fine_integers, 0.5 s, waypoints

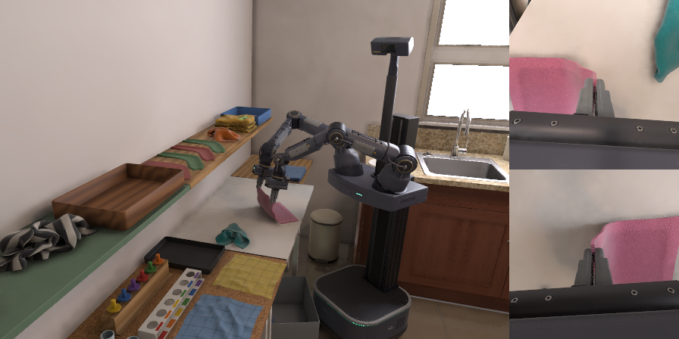R 483 -413 875, 21 -10 -97, -96 20 -22, 3. L 528 -199 874, 24 6 -97, 96 -20 22, 3. Base. Camera 1532 1277 1670, -49 -81 -33, -86 51 1
48337,-41330,87462,-19066,23499,-3135,257,52796,-19875,87367,23261,19177,3335,283,0,0,0

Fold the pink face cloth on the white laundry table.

48322,-41320,87483,-19053,23494,-3151,0,52791,-19888,87362,23244,19175,3349,0,1,-13,2
